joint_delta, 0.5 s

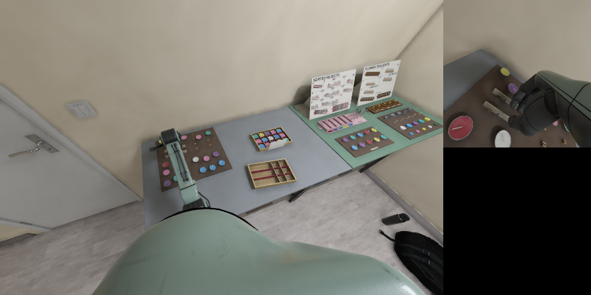R joints -4 23 95 -3 -81 3, 717 57 915, 0 -1 -100, 100 1 0, 15, tips 19 39 148, 31 73 150, 9 74 150, -13 48 80. Torso joints 661. Base. Head -20 52. Camera 101 -26 1635, 58 -21 -79, -34 -94 0

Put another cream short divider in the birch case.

R502496493504510503501t500500500i500500500r500500499 B500500500 E500500
